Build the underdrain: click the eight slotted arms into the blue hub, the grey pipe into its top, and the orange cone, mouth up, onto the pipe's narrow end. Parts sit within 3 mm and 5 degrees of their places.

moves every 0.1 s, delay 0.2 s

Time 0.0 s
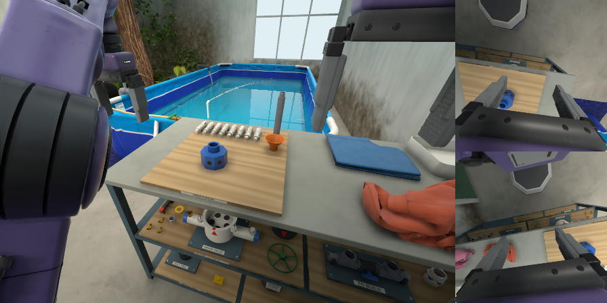C531 R538523296500600500405500532094e566511230 L441540353500600500405500532094e465517279 E519531

hold
R500499500 L500498500
R500495500e500495500 L500495500e500495500
R500490500e500490500 L500490500e500490500
R500485500e501484500 L500485500e501484500
R500480499e501479500 L500480500e501480500
R500475500e499476500 L500475500e500476500
R500470500e496474501 L500470500e497473500
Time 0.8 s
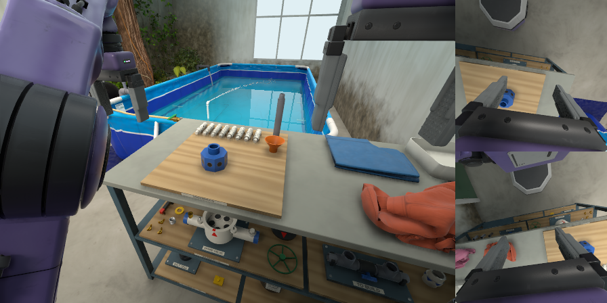C531 R538522296500600500405500532094e566511230 L440540353500600500405500532094e464517279 E519531

R500468500e494474501 L500469500e496473500
R500469500e495474501 L500470499e496473500
R500472500e497474500 L500472499e498474500
R500474500e499474500 L500473500e499474500
R500475500e501474500 L500475500e501475500
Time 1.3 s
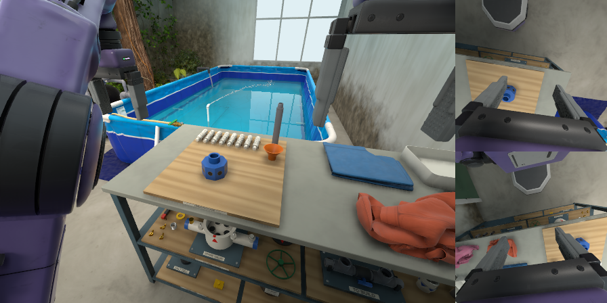C531 R538521296500600500405500532094e565511231 L440539353500600500405500532094e463517279 E519531

R500474500e501474500 L500475500e501474500
R500474500e500474500 L500474500e501474500
R500474500e501474500 L500474500e500474500
R500474499e500474500 L500473500e500474500
R500474499e501474500 L500475500e500474500
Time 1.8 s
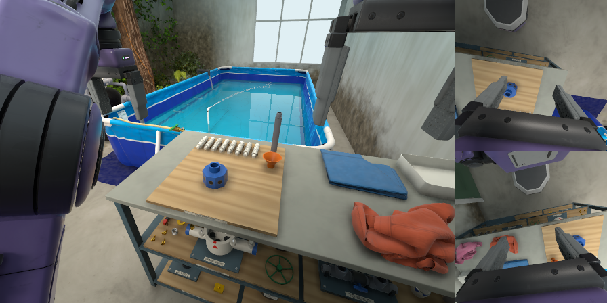C531 R538521296500600500405500532094e565511231 L440539353500600500405500532094e463517279 E519531

R500473500e499474500 L500474500e500474500
R500474500e500474500 L500475500e501474500
R500474500e500474500 L501474500e500474500
R500474500e500474500 L501473500e500474500
R500474500e500474500 L500473500e499474500
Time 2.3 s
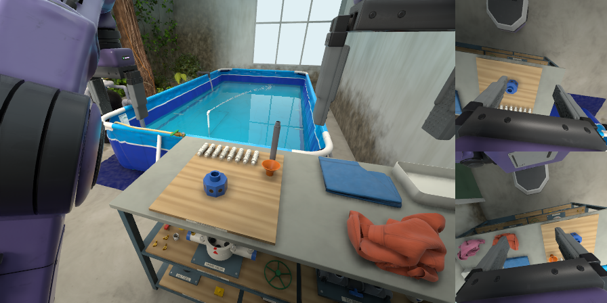C531 R538521296500600500405500532094e565511231 L440538353500600500405500532094e463517279 E519531

R500474500e500474500 L500473500e500474500
R500475500e501474500 L500475500e501474500
R500474500e500474500 L500474500e501474500
R500474500e500474500 L500475500e501474500
R500474500e500474500 L500474500e500474500
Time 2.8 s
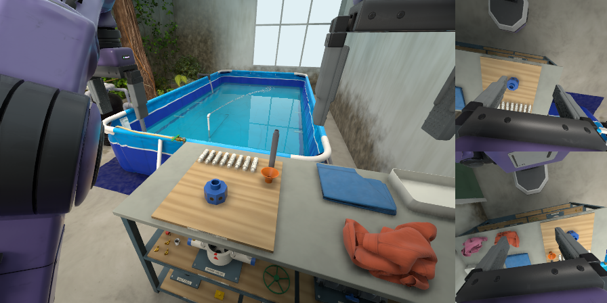C531 R538521296500600500405500532094e565511231 L441538353500600500405500532094e463517279 E519531

R500475500e501474500 L500475500e501474499
R500475500e502474500 L500475500e501474499
R500477500e503474499 L500477499e503474499
R500480500e506475498 L500480499e505476499
R501485499e505481499 L500485500e504482499
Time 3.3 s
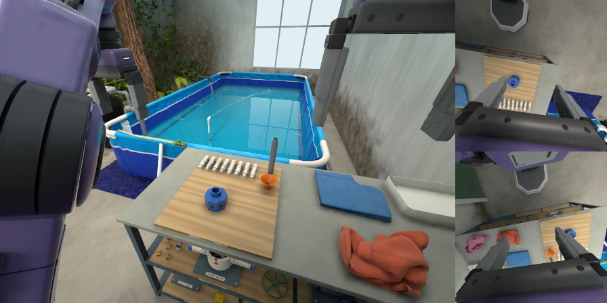C531 R538521296500600500405500532094e565511231 L441539353500600500405500532094e464517279 E519531

R501491499e503489499 L500491500e502489500
R500496500
hold
hold
hold
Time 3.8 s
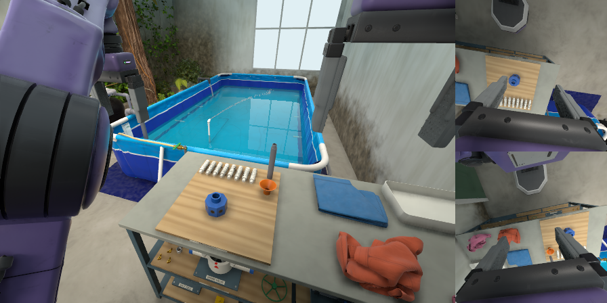C531 R538523296500600500405500532094e566511230 L440540353500600500405500532094e465518279 E519531

hold
hold
B500500503
B500500512
R500500500 B500500525
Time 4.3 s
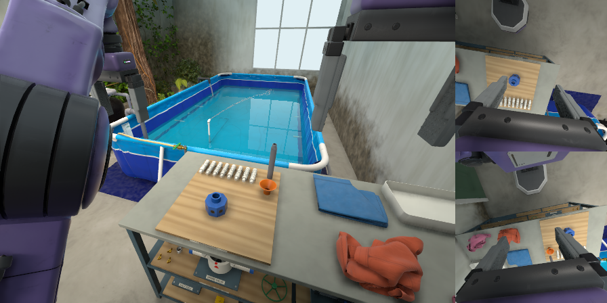C531 R538522296500600500405500532094e566511230 L440540353500600500405500532094e465517279 E519531

L498500500 B500500538
R497500500 B500500549
L497500499 B500500559
B500500567
B500500573
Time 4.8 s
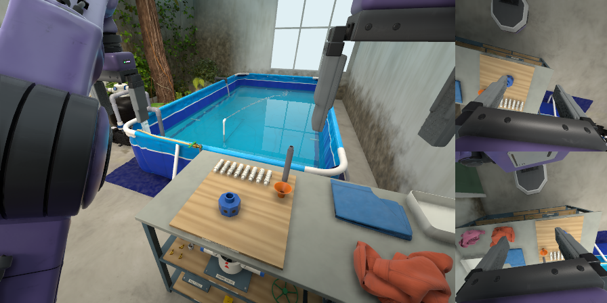C531 R538523296500600500405500532094e566511230 L440540353500600500405500532094e464517279 E519531

B500500576
B500500577
B500500576
B500500573
B500500567
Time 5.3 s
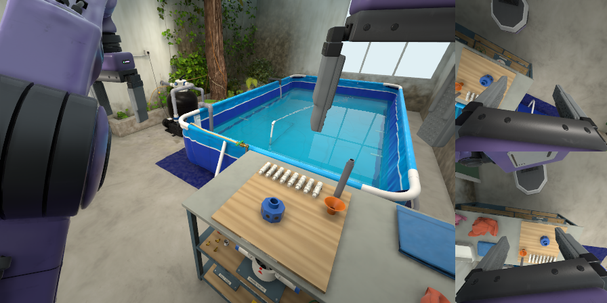C531 R538523296500600500405500532094e566511230 L440540353500600500405500532094e465517279 E519531

B500500559
B500500549
B500500537
B500500525
R502500500 L502500500 B500500512
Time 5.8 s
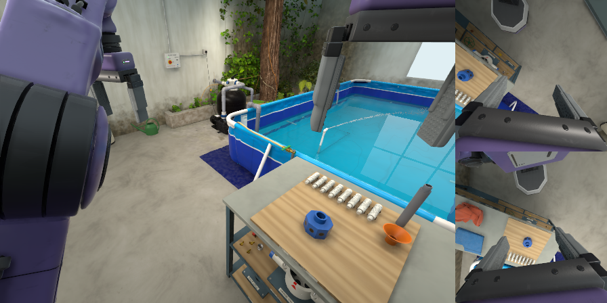C531 R538523296500600500405500532094e566511230 L440540353500600500405500532094e465517279 E519531

L503500501 B504500503
B514500499
R502500501 L502500502 B527500499
B539500499
B549500500
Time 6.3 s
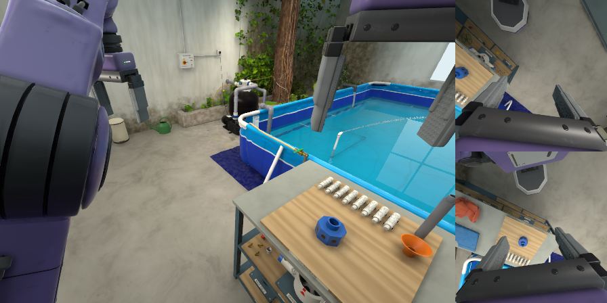C531 R538522296500600501405500532094e567511232 L441540353500600500405500532094e465518281 E519531

B557500500
B562500500
B564500500
B564500500
B562500500
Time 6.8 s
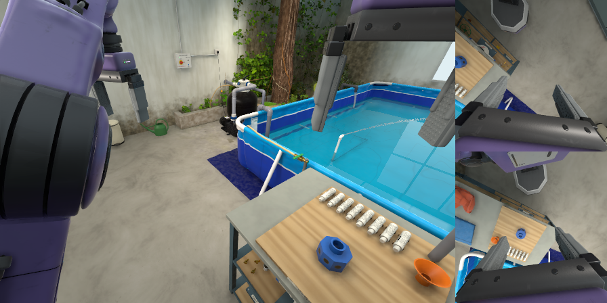C531 R538522296500600500405500532094e566511230 L440540353500600500405500532094e465517279 E519531

B556500500
B548500500
B538500500
B526500500
B513500500
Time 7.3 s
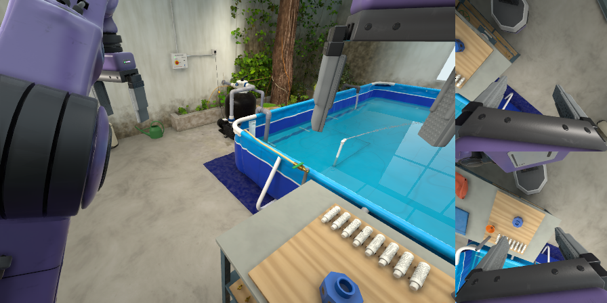C532 R538523296500600500405500532094e566511229 L440541353500600499405500532094e464517278 E519531

B504500497
B500500492
B499500483
B499500475
R503501502 L503500502 B500500466
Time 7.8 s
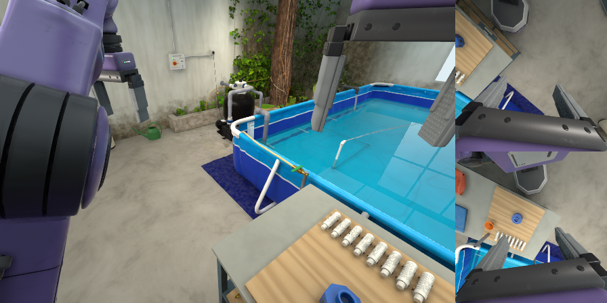C531 R538522296500600500405500532094e567511230 L440540353500600500405500532094e465517279 E519531

L503500502 B500500459
B500500452
B500500446
L501499498 B500500439
B500500433
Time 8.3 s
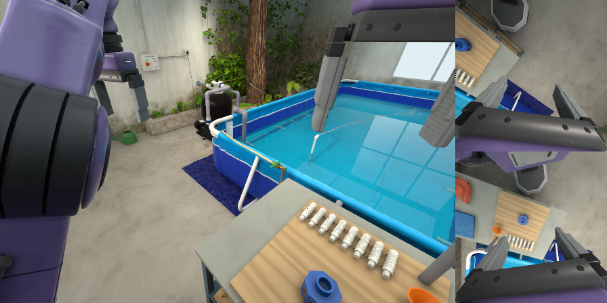C531 R538523296500600500405500532094e566511230 L441540353500600500405500532094e464517279 E519531

R501500500 B500500429
B500500425
L501500500 B500500422
B500500419
B500500417
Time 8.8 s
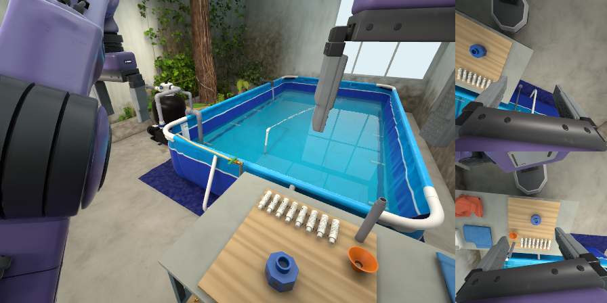C531 R538523296500600500405500532094e566511230 L441540353500600500405500532094e465517279 E519531

B500500416
B500500416
B500500417
B500500418
B500500421
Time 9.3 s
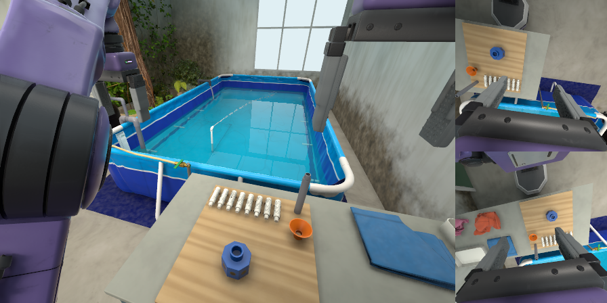C531 R538523296500600500405500532094e566511230 L441540353500600500405500532094e465517279 E519531

B500500424
B500500428
B500500433
B500500439
B500500445
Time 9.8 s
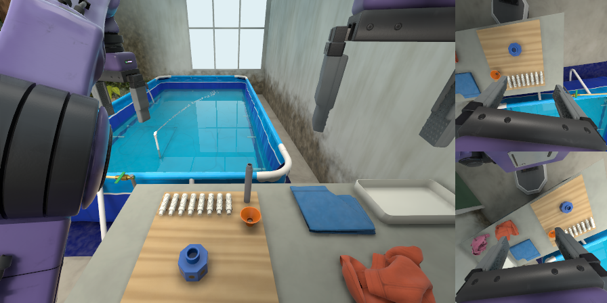C531 R538523296500600500405500532094e566511230 L441540353500600500405500532094e465518279 E519531

B500500452
L499500499 B500500459
B500500466
L498500500 B500500474
B500500482
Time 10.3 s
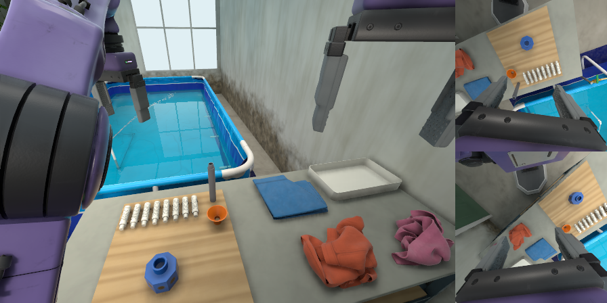C531 R538523296500600500405500532094e566511230 L441540353500600500405500532094e465518279 E519531

R499500501 L498500500 B500500491
L498500499
hold
R499500500
hold
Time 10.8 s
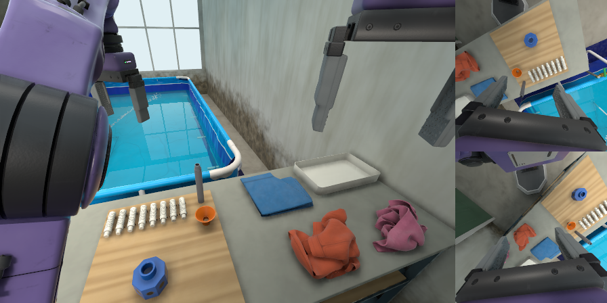C531 R538523296500600500405500532094e566511230 L441540353500600500405500532094e464517279 E519531

hold
E502502
E519514
E549536
E579559
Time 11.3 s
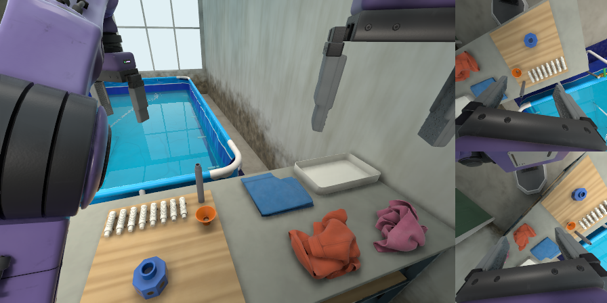C531 R538523296500600500405500532094e566511230 L441540353500600500405500532094e465517279 E519531

E597572
E592568
E566549
hold
hold
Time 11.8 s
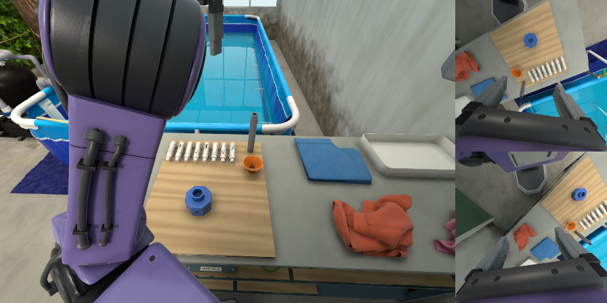C547 R560517280500600500423500564094e562506208 L490535368500600500423500564094e485512291 E540547

hold
hold
hold
hold
R497506504499497501500 L493507505500505508500
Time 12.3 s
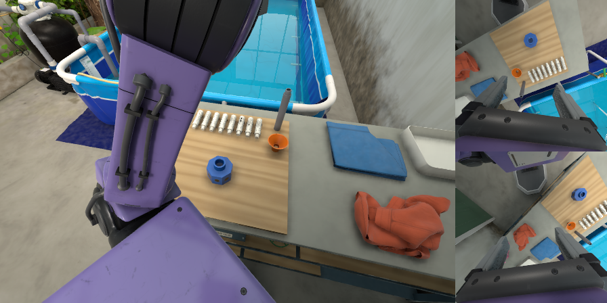C553 R565515273500600500432500573094e559504202 L507533369500600500432500573094e493510293 E547553

R493514509498493503500 L485514511500511516500
R488524516497488506500 L476525520497519527500
R484531521497484508500 L471531527494525534500
R481536524497482510500 L469536532490528536500
R479538525498481512500 L469536535488530534500
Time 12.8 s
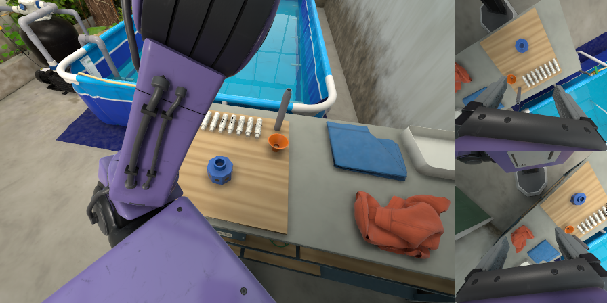C553 R563519276497600498427499568094e561505204 L503537373484599500441490580094e497513296 E547553

R477538524500482513500e523512517 L472536537487531529500e517521521
R476538524502482515500 L475536540487532525500
R475537524503484517500 L479539545488534520500
R475538525504485518500 L483541550490536515500
R473539527505486520500 L488544556492538509500
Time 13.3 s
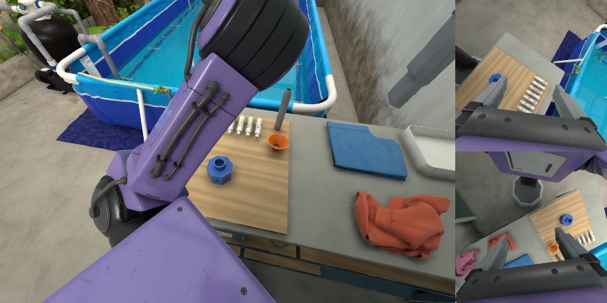C553 R554535286481598493412486546094e569509211 L490552387441581502488488599094e506522305 E547553

R471540527507487522500 L492546559494539505500
R471538527508490524500 L496546560497539500500
R471537527509492524500 L499546560501538496500
R472535526508495524500 L502545558505535491500
R472534526508497524500 L505543556509532488500
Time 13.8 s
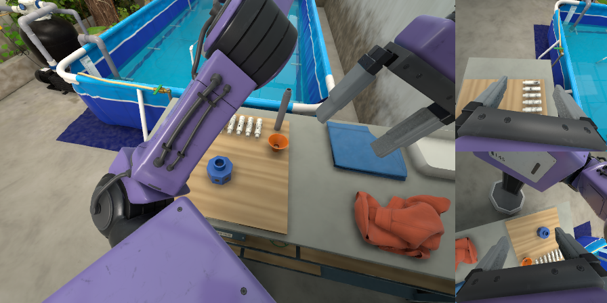C553 R542553298454588493413457525094e579517219 L485571411438574527543502590094e506527313 E547553

R473533526508500524500 L507542554512527484500e478499521
R474532526508502523500e523533515 L509540551515523482500e474501524
R475531525508505523500 L510538548518517479500e471503526
R475531525507507522500 L510536544520512476500e466505528
R475531525506509522500 L509534540522506472500e465509530
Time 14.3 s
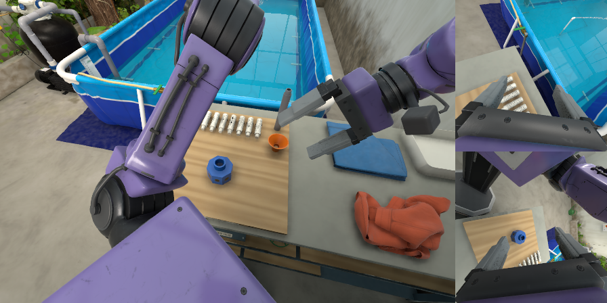C553 R530568309426567500433427514094e589529227 L487590435471576558576482562094e497527323 E547553

R475531526505511521471 L508532537523500468460
R476531526504513521500 L505529532523492463460
R477531526502515520500 L503526528522486459460
R480530524501516518500 L500523522520481456480
R482529522499517516500 L498520516517478454500
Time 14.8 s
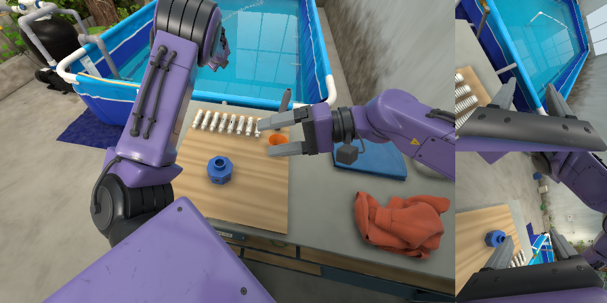C553 R519581320409540515462408513065e596545234 L491605453504559581563436544054e483532335 E547553

R484527520497516513500 L496516511514476452500
R485525517496515512500 L493514507512476452500e474525517
R487522516495515510500 L492512504510476452500e476524514
R488521514494514509500 L490511501509476452500e480522512
R490520513493513508500 L490511499507475453500e484521510
